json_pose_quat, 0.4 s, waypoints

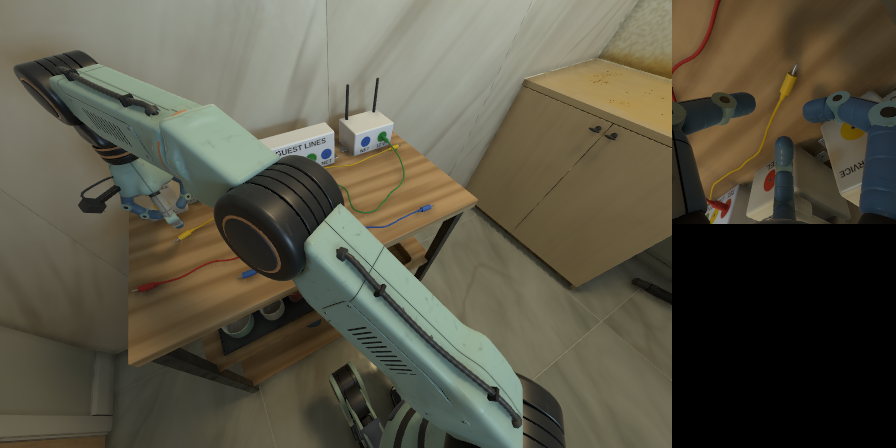R 545 336 70, -3 -1 -100, 97 25 -3, 41, tips 0 -35 138, 23 13 133, -21 12 133. Base. Camera 90 176 460, 56 -28 -78, -44 -90 0
{"arm": {"position": [0.545, 0.336, 0.070], "rotation": [0.009, -0.612, -0.791, 0.012], "gripper": 0.041, "thumb": [0.000, -0.035, 0.138], "index": [0.023, 0.013, 0.133], "middle": [-0.021, 0.012, 0.133]}, "base": [0.000, 0.000, 0.000]}

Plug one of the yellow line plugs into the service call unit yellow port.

{"arm": {"position": [0.555, 0.335, 0.060], "rotation": [0.000, -0.660, -0.751, 0.006], "gripper": 0.031, "thumb": [0.000, -0.024, 0.132], "index": [0.020, 0.012, 0.132], "middle": [-0.020, 0.012, 0.133]}}
